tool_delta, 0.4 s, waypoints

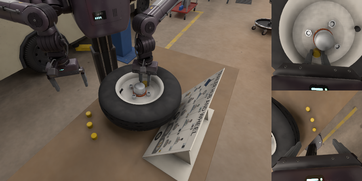R -294 443 481, 0 100 2, -98 1 -21, 110. L 27 512 563, 0 100 0, -97 0 23, 26. Base. Camera 664, -3 71 71, 100 4 0

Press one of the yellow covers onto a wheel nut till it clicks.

R500500500500500500500 L500500509499501501490 B500500500
